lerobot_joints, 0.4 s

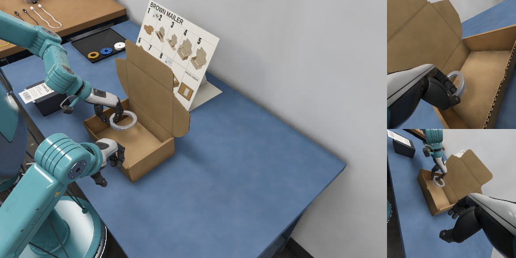R joints 2 49 13 130 75 -86 -21, 358 -298 998, 1 0 -100, 64 77 0, 43, tips 15 18 125, 21 76 125, 4 76 125. L joints 48 18 -80 112 8 -92 77, 406 5 878, 2 0 -100, -100 9 -2, 7, tips 14 -31 124, 19 -53 125, 5 -54 125. Torso joints 357. Base. Camera 390 -754 1597, 26 63 -73, 92 -38 0
{"right_j1.pos": 2.0, "right_j2.pos": 49.0, "right_j3.pos": 13.1, "right_j4.pos": 130.4, "right_j5.pos": 74.6, "right_j6.pos": -86.3, "right_j7.pos": -20.8, "right_grip.pos": 44, "right_thumb_x.pos": 14.9, "right_thumb_y.pos": 18.3, "right_thumb_z.pos": 124.8, "right_index_x.pos": 20.8, "right_index_y.pos": 75.9, "right_index_z.pos": 125.4, "right_middle_x.pos": 4.3, "right_middle_y.pos": 75.8, "right_middle_z.pos": 125.2, "left_j1.pos": 48.4, "left_j2.pos": 17.7, "left_j3.pos": -80.0, "left_j4.pos": 111.6, "left_j5.pos": 8.4, "left_j6.pos": -92.0, "left_j7.pos": 77.2, "left_grip.pos": 8, "left_thumb_x.pos": 14.2, "left_thumb_y.pos": -31.3, "left_thumb_z.pos": 124.2, "left_index_x.pos": 19.5, "left_index_y.pos": -53.1, "left_index_z.pos": 125.1, "left_middle_x.pos": 4.9, "left_middle_y.pos": -54.2, "left_middle_z.pos": 125.5, "t1.pos": 356.6, "forward.pos": 0.0, "left.pos": 0.0, "turn_left.pos": 0.0}

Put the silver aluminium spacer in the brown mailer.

{"right_j1.pos": 2.1, "right_j2.pos": 49.1, "right_j3.pos": 13.3, "right_j4.pos": 130.5, "right_j5.pos": 74.7, "right_j6.pos": -86.4, "right_j7.pos": -20.7, "right_grip.pos": 45, "right_thumb_x.pos": 14.9, "right_thumb_y.pos": 18.1, "right_thumb_z.pos": 124.8, "right_index_x.pos": 20.8, "right_index_y.pos": 75.8, "right_index_z.pos": 125.4, "right_middle_x.pos": 4.1, "right_middle_y.pos": 76.6, "right_middle_z.pos": 125.1, "left_j1.pos": 45.1, "left_j2.pos": 17.5, "left_j3.pos": -83.7, "left_j4.pos": 103.6, "left_j5.pos": 3.6, "left_j6.pos": -83.2, "left_j7.pos": 79.9, "left_grip.pos": 0, "left_thumb_x.pos": 15.4, "left_thumb_y.pos": -50.5, "left_thumb_z.pos": 118.1, "left_index_x.pos": 20.1, "left_index_y.pos": -40.8, "left_index_z.pos": 120.3, "left_middle_x.pos": 4.8, "left_middle_y.pos": -46.1, "left_middle_z.pos": 121.4, "t1.pos": 355.7, "forward.pos": 0.0, "left.pos": -0.1, "turn_left.pos": 0.0}
